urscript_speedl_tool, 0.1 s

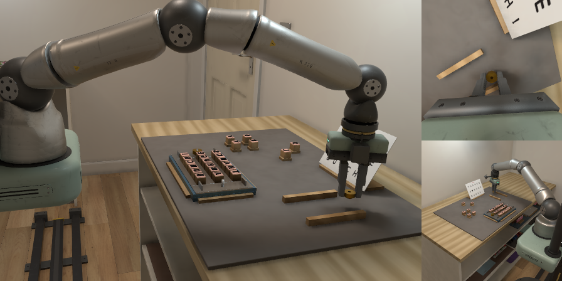R 302 363 806, 0 100 0, 99 0 -12, 23. Base. Camera 411, 1 31 95, 100 -3 0

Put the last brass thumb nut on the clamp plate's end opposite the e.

speedl(in_tool([0.009, -0.244, -0.136, 0.00, 0.00, 0.09]), a=5)
rq_move(254)
set_base([0.000, 0.000, 0.00])
